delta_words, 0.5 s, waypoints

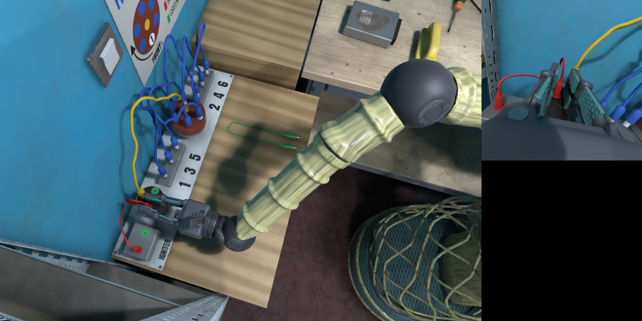R -211 810 192, -95 0 30, 30 1 95, 20. Camera 953, 2 93 36, 100 -2 0

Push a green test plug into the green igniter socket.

R right 111 up 24 near 30 tipnear 8 tipright 28
